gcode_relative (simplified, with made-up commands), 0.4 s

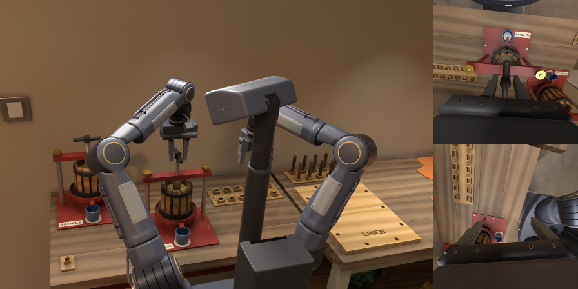R 330 -155 262, 0 0 -100, -96 -29 0, 110. L 430 66 273, 0 0 -100, 1 100 0, 34. Base. Camera -809 387 988, 83 -30 -46, -31 -95 7

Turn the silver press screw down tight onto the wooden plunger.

T2 G91 G1 X6.8 Y10.2 Z30.4 A0.0 B0.1 C-0.1 S0.1
